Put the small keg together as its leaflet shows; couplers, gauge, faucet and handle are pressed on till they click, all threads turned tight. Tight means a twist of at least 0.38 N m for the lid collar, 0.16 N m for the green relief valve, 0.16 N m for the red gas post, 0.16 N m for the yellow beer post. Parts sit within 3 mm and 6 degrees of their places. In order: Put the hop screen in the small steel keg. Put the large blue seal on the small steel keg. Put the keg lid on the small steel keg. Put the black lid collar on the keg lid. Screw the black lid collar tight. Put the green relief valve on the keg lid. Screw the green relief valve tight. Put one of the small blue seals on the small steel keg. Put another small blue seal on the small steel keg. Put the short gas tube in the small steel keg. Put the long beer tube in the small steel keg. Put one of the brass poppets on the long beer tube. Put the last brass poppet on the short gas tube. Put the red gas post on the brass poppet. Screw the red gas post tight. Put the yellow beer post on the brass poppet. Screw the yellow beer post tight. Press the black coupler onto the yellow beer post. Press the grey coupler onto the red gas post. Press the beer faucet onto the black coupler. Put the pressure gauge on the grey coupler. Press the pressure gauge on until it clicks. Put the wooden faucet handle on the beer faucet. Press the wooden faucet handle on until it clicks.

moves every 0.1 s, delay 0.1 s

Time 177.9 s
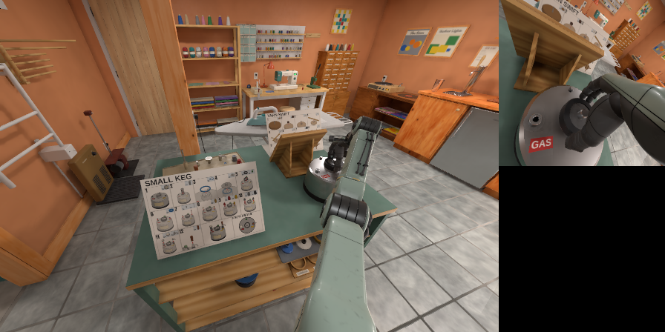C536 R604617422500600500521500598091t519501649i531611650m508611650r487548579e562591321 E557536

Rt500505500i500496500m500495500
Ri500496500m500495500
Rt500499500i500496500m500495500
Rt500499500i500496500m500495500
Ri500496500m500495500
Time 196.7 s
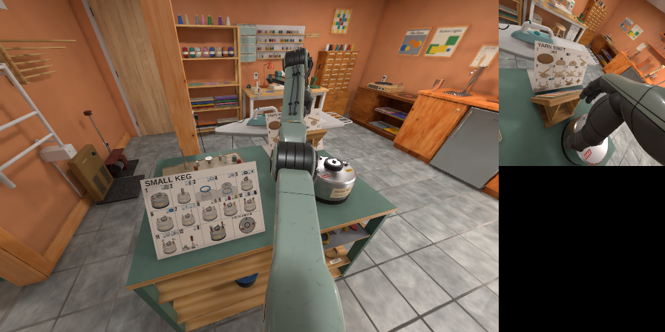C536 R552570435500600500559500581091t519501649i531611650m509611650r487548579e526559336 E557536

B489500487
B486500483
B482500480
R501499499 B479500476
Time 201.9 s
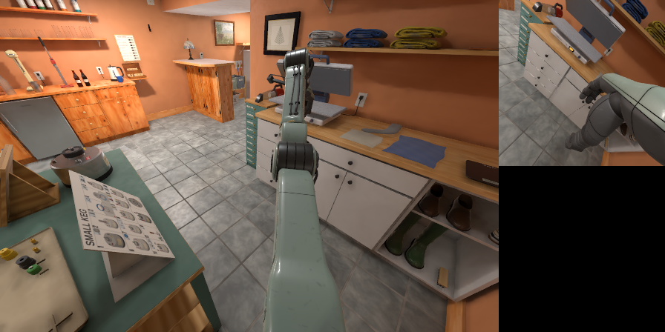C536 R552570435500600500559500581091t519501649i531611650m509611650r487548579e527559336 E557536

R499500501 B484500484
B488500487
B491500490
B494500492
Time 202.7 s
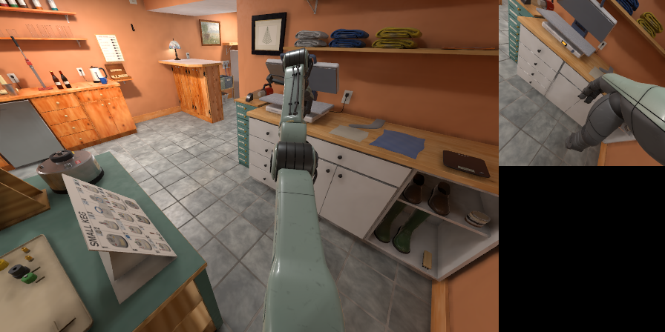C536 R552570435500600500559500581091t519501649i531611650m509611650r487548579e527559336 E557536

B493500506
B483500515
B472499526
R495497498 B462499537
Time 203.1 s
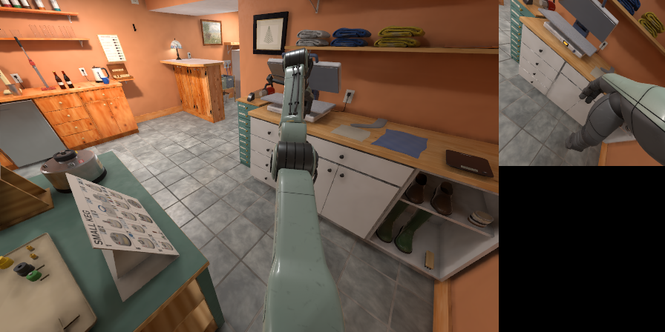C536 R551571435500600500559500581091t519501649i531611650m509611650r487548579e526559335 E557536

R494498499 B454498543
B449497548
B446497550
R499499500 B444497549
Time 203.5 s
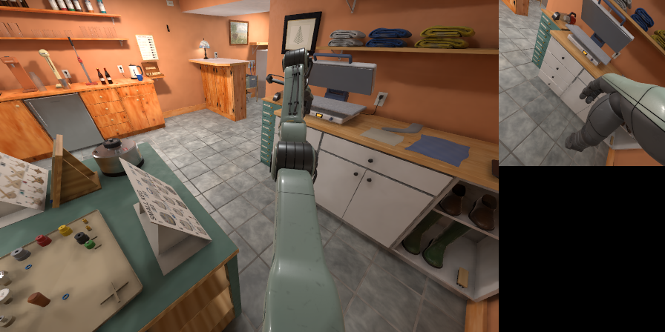C536 R551570435500600500559500581091t519501649i531611650m509611650r487548579e526559336 E557536

B445497548
R500499499 B449497544
B455497538
B463498531
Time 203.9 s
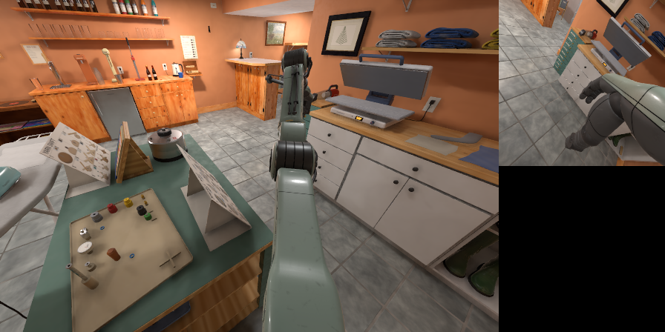C536 R551570435500600500559500581091t519501649i531611650m509611650r487548579e527559336 E557536

B473498522
R504501500 B483499513
R505501500
hold
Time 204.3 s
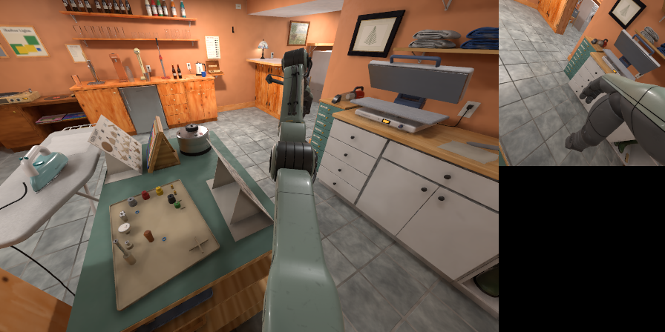C536 R551570435501600500559499581091t519501649i531611650m509611650r487548579e527559336 E557536

hold
hold
hold
R488489498t500501500i500499500m500498500 B500500500
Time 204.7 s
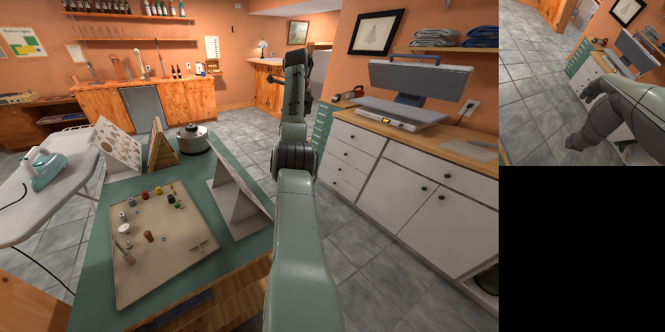C536 R552570435500600500559500581091t519501649i531611650m509611650r487548579e526559336 E557536

R478480497t500504500i500495500m500495500
R464480495t500508500i500492500m500491500
R453486493t500510500i500490500m500490500
R448491494t500510500i500490500m500489500
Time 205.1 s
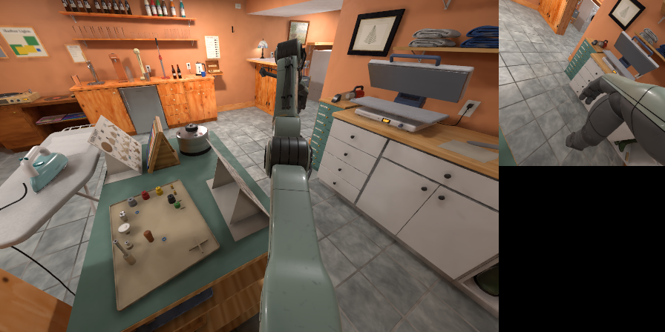C536 R542564433500600500559500581082t519505649i531606650m509606650r487548579e521556336 E557536

R447494494t500510500i500490500m500489500
R448496493t500509500i500489500m500489500
R448496493t500509500i500489500m500489500
R448497493t500509500i500494500m500495500
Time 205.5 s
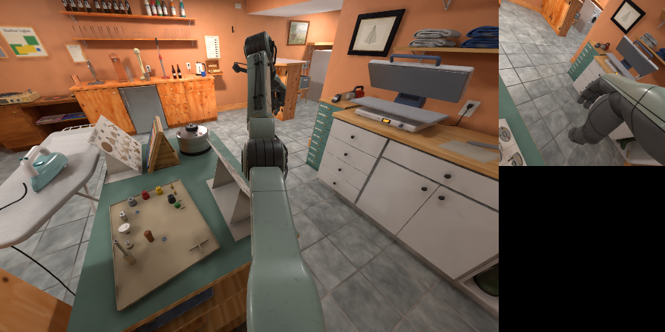C536 R519561431500600501559499581056t519517649i531593650m509592650r487548579e507558337 E557536

R447498493t500509500i500495500m500495500
R447500493t500501499m500497499
R448502493t501507498i500493499m499493498r500500498
R448504492t500502500i500498500m500499500r500500501
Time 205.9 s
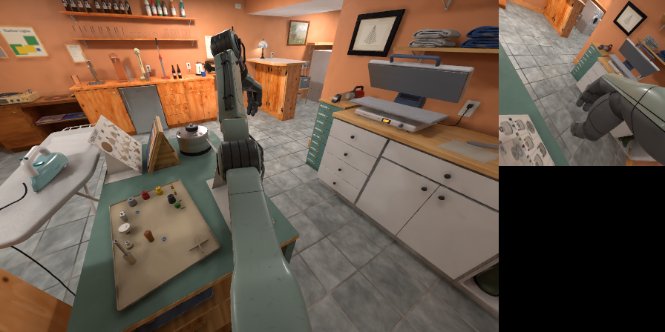C536 R495560428500600500559500581038t520527649i531584650m509584650r487548579e493557335 E557536

R449506491t500504500i500498500m500499500r500501500
R449509490t500511498i499495499m500496499r500501498
R450512488t499500500i500501500m500501500r500500501
R452516487t500497501r500499501
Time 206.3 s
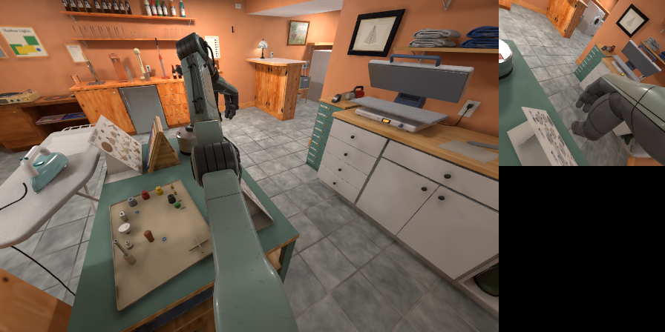C536 R472563424500600500559500581028t520533648i530580650m508580649r487549578e479558332 E557536

R454520486
R456524485500501500500
R458527484500502500500t500499500
R461531482499503500500
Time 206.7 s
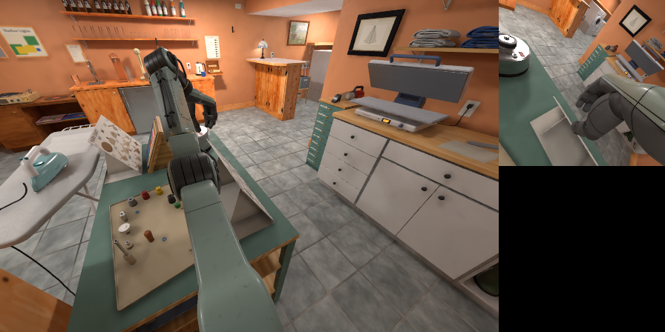C536 R451571417500600501559499580033t520530649i531582650m508582649r487548579e467564327 E557536

R465534481499504500500
R470538481500505500500
R473540481500505500500
R476542480500505501500
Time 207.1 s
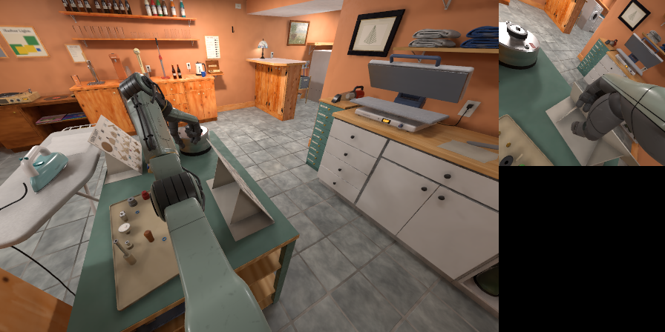C536 R435587409501600500564499577034t520530649i531582650m508582649r487548579e457576322 E557536

R479543480500505500500
R480545480499505500500
R481545481499506500500
R482546482500506500500
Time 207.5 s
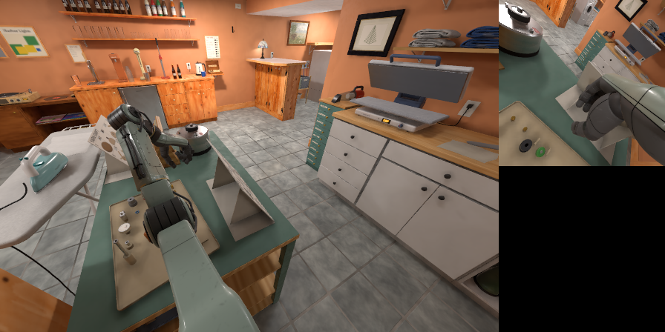C536 R425606400500600500570500571034t520530649i531582650m508582649r487548579e451591315 E557536

R483547483500505500500
R485548485499505500500
R487547487499505500500
R491542490500504500500
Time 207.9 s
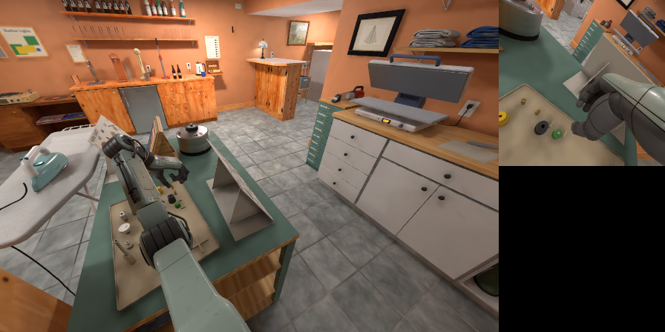C536 R417628393500600500576500565034t520530649i531582650m508582649r487548579e448602309 E557536

R494535494500503500500
R497525497500502501500
R499518498500502501500
R500510499500501500500
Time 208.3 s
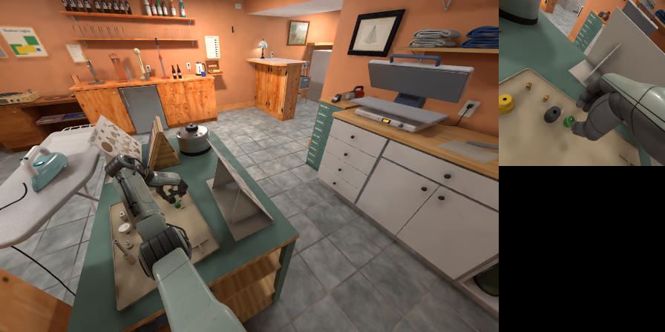C536 R414644390500600500579500561034t520530649i531582650m508582649r487548579e448608306 E557536

hold
hold
hold
hold
hold
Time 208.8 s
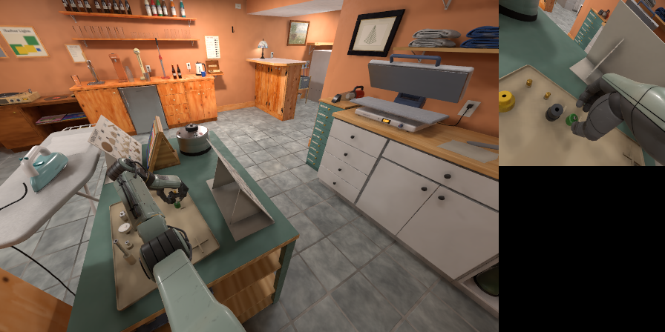C536 R414646390500600500580500560034t520530649i531582650m508582649r487548579e448608305 E557536

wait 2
R501506500
R501513500
R501517500
R500517500
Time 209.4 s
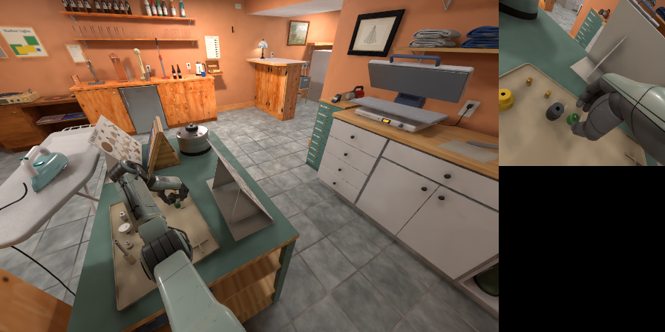C536 R414649390500600500580500560034t520530649i531582650m508582649r487548579e448609305 E557536

R500514499
R500510500
R500505500
hold
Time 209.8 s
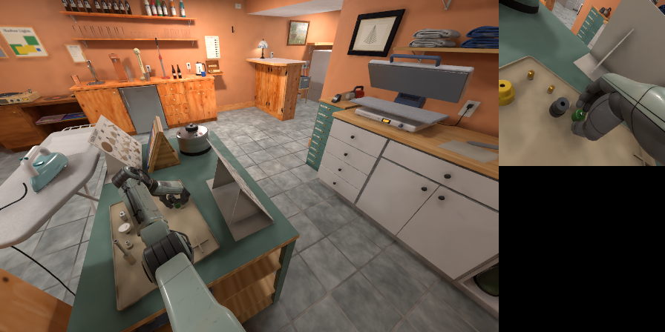C536 R414655390500600500580500560034t520530649i531582650m508582649r487548579e449611305 E557536

hold
Rt500502500i500498500m500499501
Rt500505500i500495500m500496501
Ri500495500m500495500
Rt500504500i500495500m500494500
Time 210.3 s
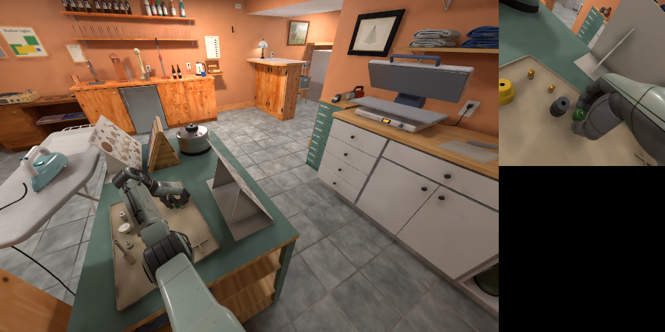C536 R414656390500600500580500560030t520532649i531580650m508581650r487548579e449612304 E557536

Rt500504500i500495500m500494500
Rt500504500i500495500m500495500
Rt500499500i500495500m500499500
Rt500503499i500499499m500498499
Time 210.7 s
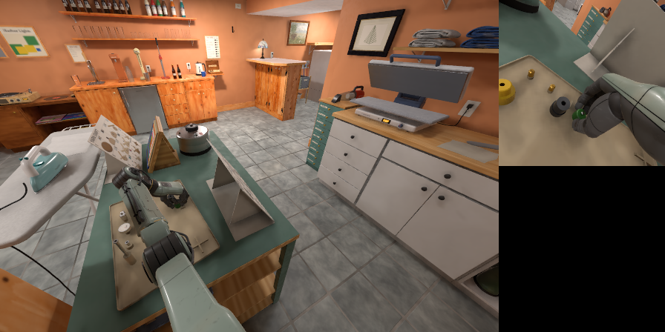C536 R414656390500600500580500560020t520535649i531574650m508575650r487548579e449612304 E557536

Rt500509498i499498499m500496498r500501498
Rt501513497i499497499m500494498r500500496
Rt501509498m500496498
Rt501509498i499495499m499495498r500500497
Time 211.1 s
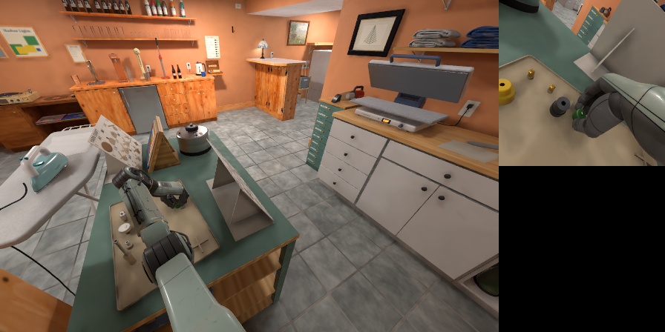C536 R414656390500600500580500560018t520536649i531574650m508574650r487549577e449612304 E557536

Rr500500497
Rr500500497
Rt501510497i500495498r500501497
R500497500m500495498r500501497
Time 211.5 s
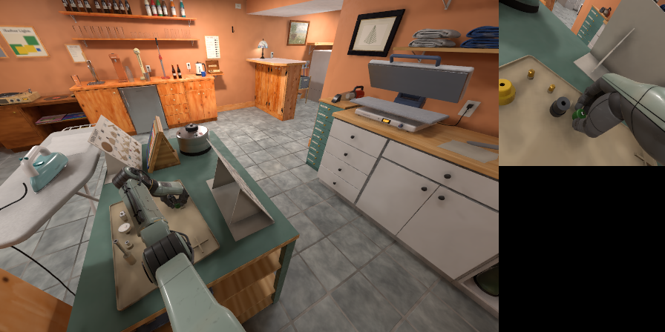C536 R414656390500600500580500560018t520536649i530573650m508574650r487548573e449612304 E557536

R498484500500498500500r500501497
R495468500500497500500m500494498r500501497
R491456500500495500500t500511497
R488451501500494500500i499495498r500501498
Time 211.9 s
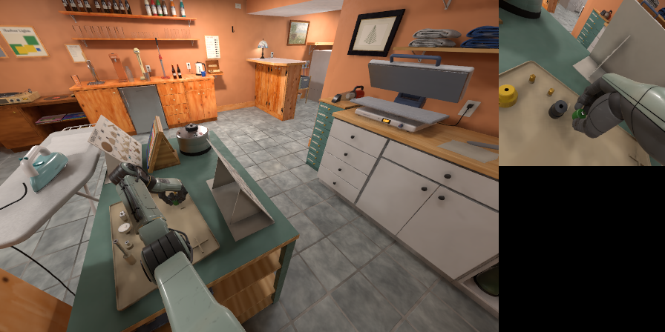C536 R413648390500600500578500562018t520537648i531573650m508574650r487550569e448609305 E557536

R488455501500495500500r500502499
R491463501500495500500i499494499
R493472501500496500500t501512497
R495480500500498500500
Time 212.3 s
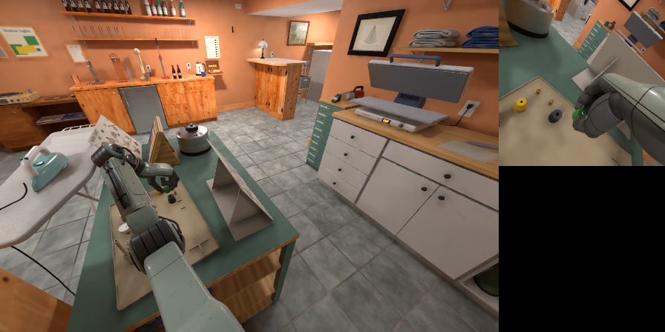C536 R408629390500600500573500568018t519537648i531573650m508574650r487552568e444599307 E557536

R498490500500499500500
Ri498494498
R500500500
hold
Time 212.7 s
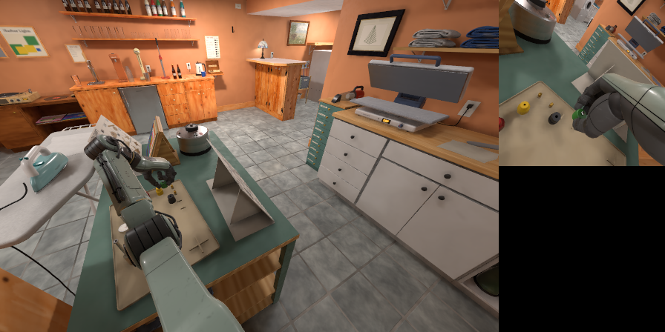C536 R407624390500600500571500570017t519537648i531573650m508574650r487552568e443596307 E557536

hold
R500497500
R500493500e500493500
R500488500e500488500
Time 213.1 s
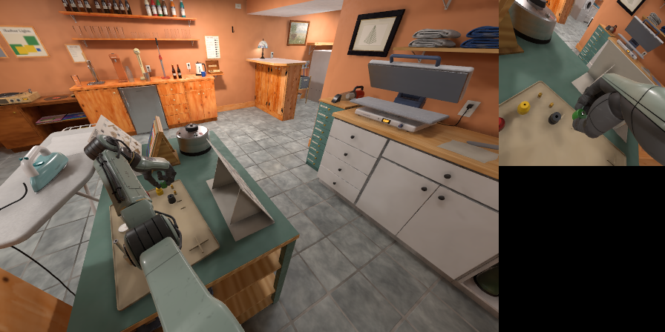C536 R407623390500600500571500570018t519537648i530573650m508574650r487552568e443596307 E557536

R500485499e500485500
R501481499e500482500
R500476500e500478500
R500476500e500478501
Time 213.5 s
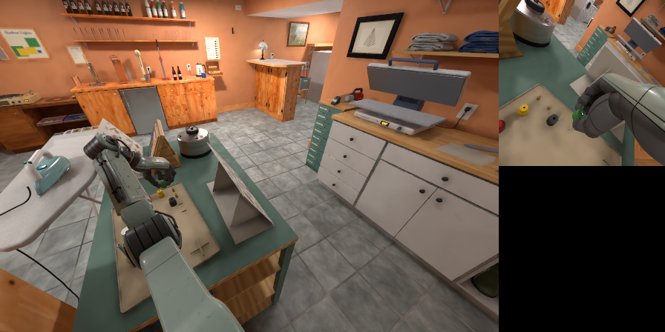C536 R407623390500600500571500570018t519537648i530573650m508574650r487552568e443596307 E557536

R500479500e500480500
R500482500e500482500
R501484500e500484500
R501484499e501484500
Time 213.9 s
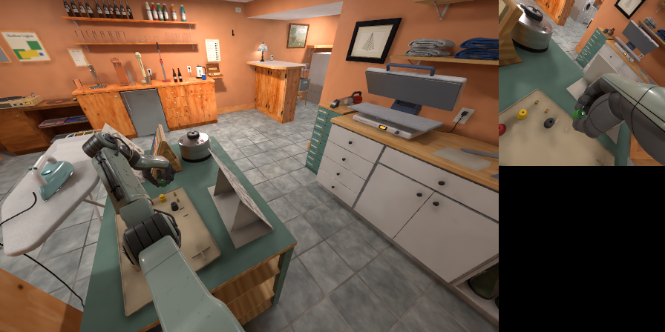C536 R406622390500600500571500570018t519537648i530573650m508574650r487552568e443594307 E557536

R500480499e500480500
R500479500e500479500
R500479500e500479500
R500479500e500479500
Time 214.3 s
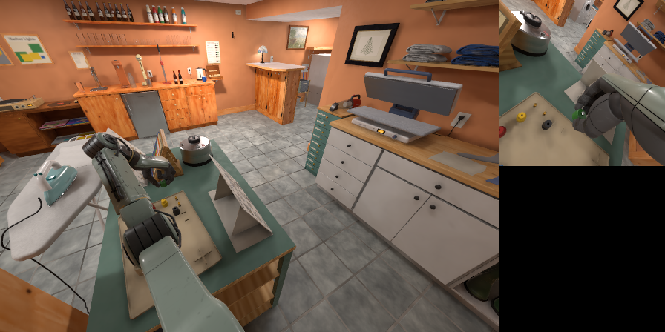C536 R407622390500600500571500570018t519537648i530573650m508574650r487552568e443595307 E557536

R500480500e500480500
R500481499e500482500
R500482499e500482500
R500480500e500480500
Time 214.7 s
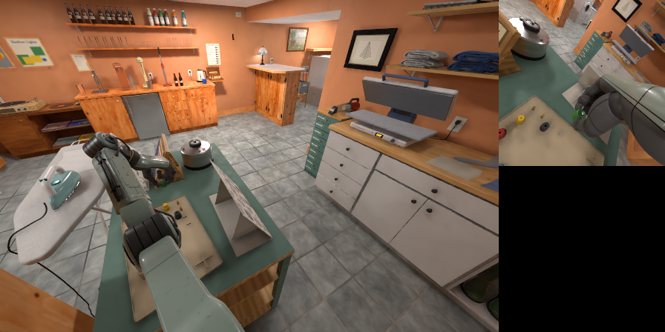C536 R407622390500600500571500570018t519537648i530573650m508574650r487552568e443595307 E557536

R501481500e500481500
R501481500e501481500
R500479500e500479500
R500478500e500479500
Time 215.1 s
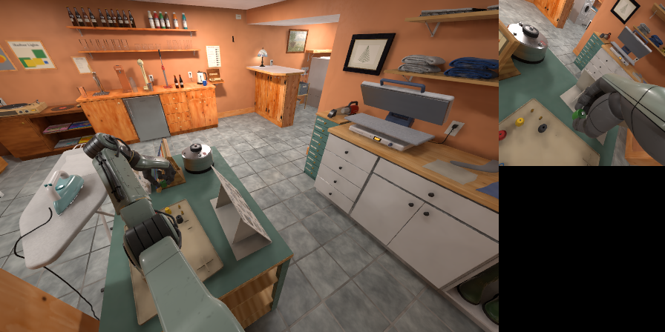C536 R407622390500600500571500570018t519537648i530573650m508574650r487552568e443595307 E557536

R500479499e500480500
R500480500e500480500
R500482500e500481500
R500481500e500481500
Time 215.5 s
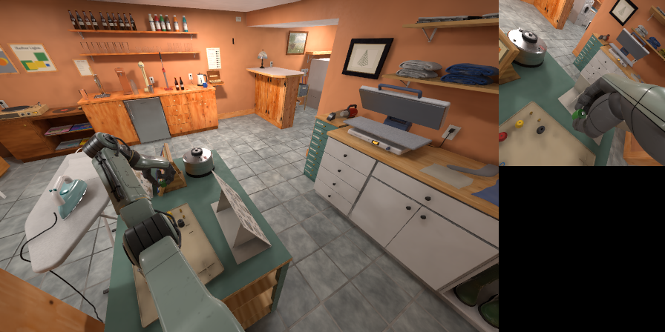C536 R407622390500600500571500570018t519537648i530573650m508574650r487552568e443595307 E557536

R500481500e500482500
R500484499e500484500
R501487499e501486499
R500491500e501489499
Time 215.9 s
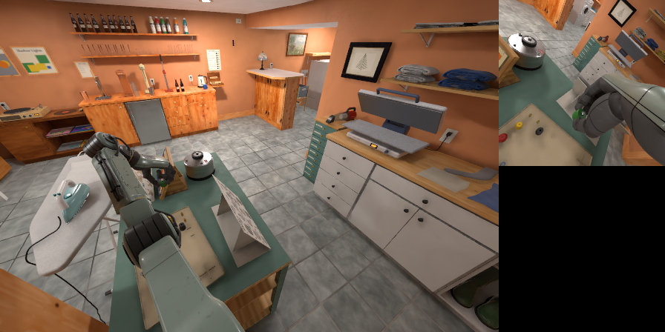C536 R407622390500600500571500570018t519537648i530573650m508574650r487552568e443595307 E557536

hold
hold
hold
hold
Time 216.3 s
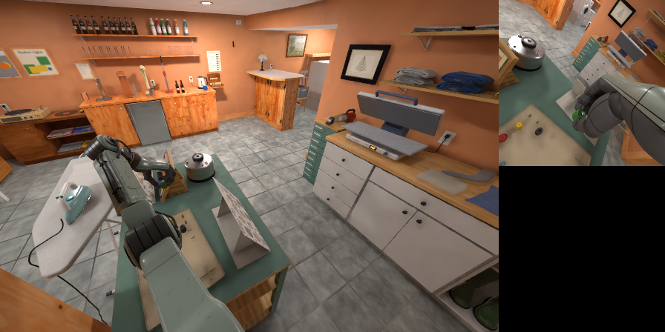C536 R406624390500600500571500570018t519537648i530573650m508574650r487552568e443596307 E557536

hold
hold
B505500494
B515500484
B526499472
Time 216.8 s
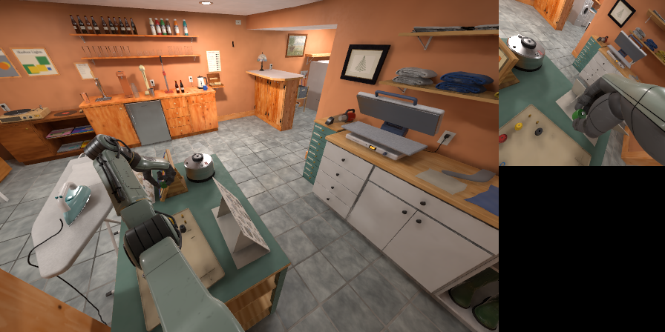C535 R407624391500600500571499570018t519537648i530573650m508574650r487552568e444596307 E557536

R507500503 B536499461
B544498453
R504499501 B550498446
R502498500 B553497443
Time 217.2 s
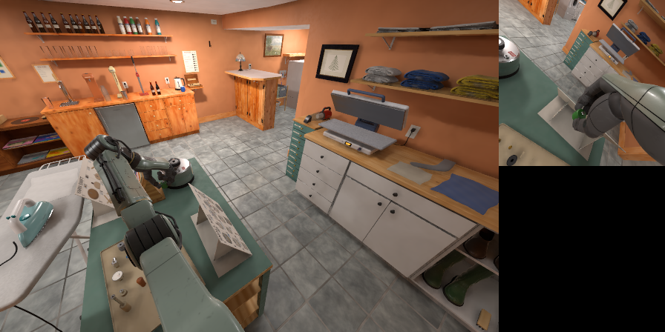C536 R407624390501600500571499570018t519537648i530573650m508574650r487552568e444596307 E557536

B554497442
B553497444
B549498448
B543498454
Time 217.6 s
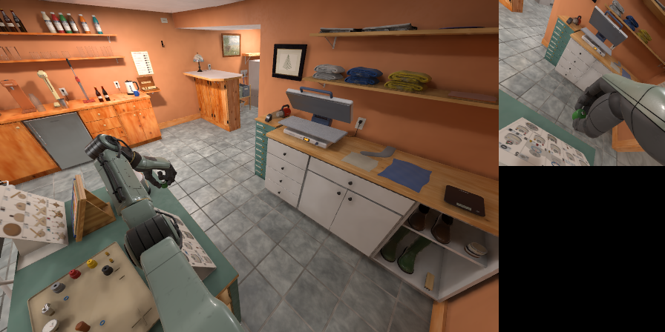C536 R407624390500600500571500570018t519537648i530573650m508574650r487552568e443596307 E557536

B535498462
B525499473
R497499497 B514499486
R495500497
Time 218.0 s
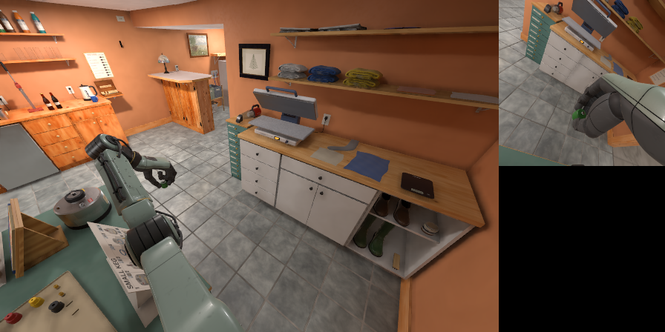C536 R407623390500600500571500570018t519537648i530573650m508574650r487552568e442596307 E557536

R495500497
hold
hold
hold
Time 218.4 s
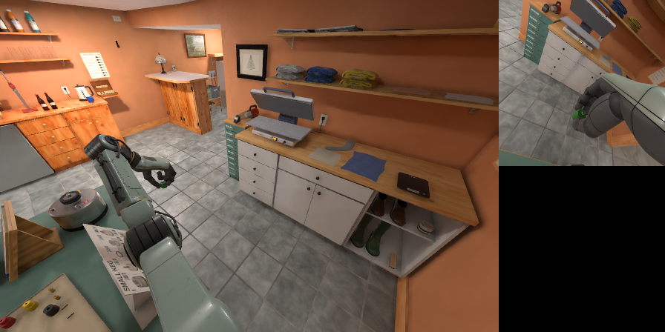C536 R407624390500600500571500570018t519537648i530573650m508574650r487552568e444596307 E557536

hold
hold
hold
B501500501
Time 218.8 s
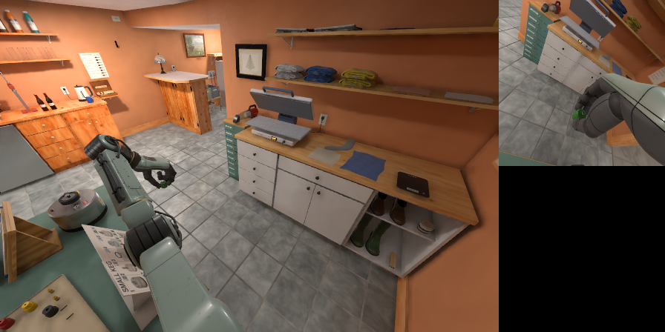C536 R407624390500600500571500570018t519537648i530573650m508574650r487552568e443596307 E557536

B503500503
B506500508
B510500514
B515500519
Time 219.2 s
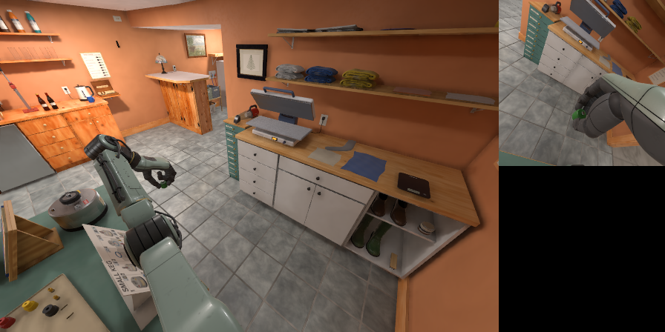C536 R407623390500600500571500570018t519537648i530573650m508574650r487552568e443596307 E557536

B519500524
R501500500 B522501529
B525501533
Ri499493497 B529501536
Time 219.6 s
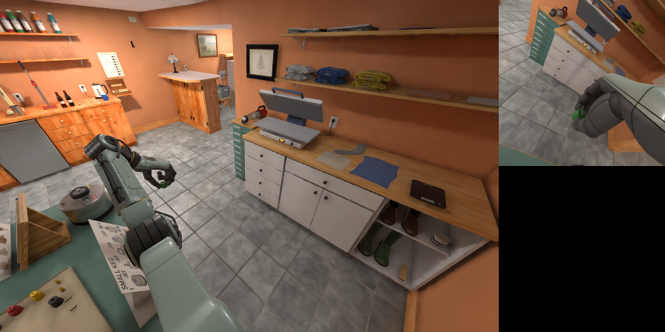C536 R407624390500600500571500570018t519537648i530573650m508574650r487552568e443596307 E557536

B533501540
R500500500 B536502545
B539502549
B542503551
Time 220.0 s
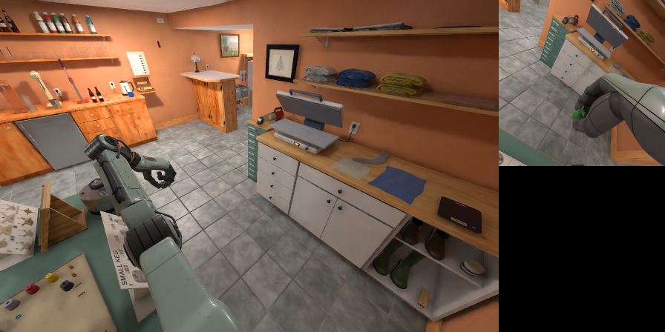C536 R407624390500600500571500570017t519537648i530573649m508573650r487552568e443596307 E557536

B544503553
B546503555
B549503557
B551504560
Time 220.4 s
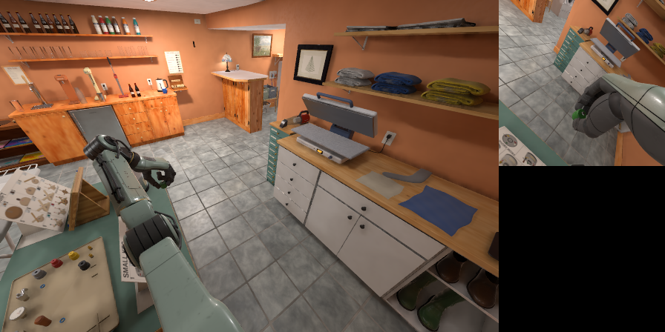C536 R406624390500600500571500570017t519537648i530573649m508573650r487552568e443596307 E557536

B553504562
R499500500 B555504561
B556504562
B557504565
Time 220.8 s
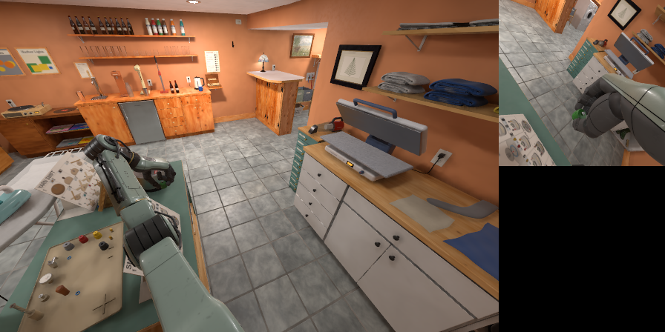C536 R406624390500600500571500570017t519537648i530573649m508573650r487552568e443596307 E557536

B558504566
B558504567
B558504567
B559504567
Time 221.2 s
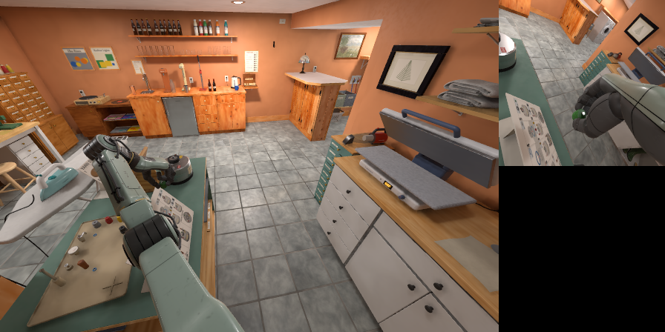C536 R406623390500600500571500570017t519537648i530573649m508573650r487552568e443596307 E557536

B559504568
B558505568
B557504566
B556504563
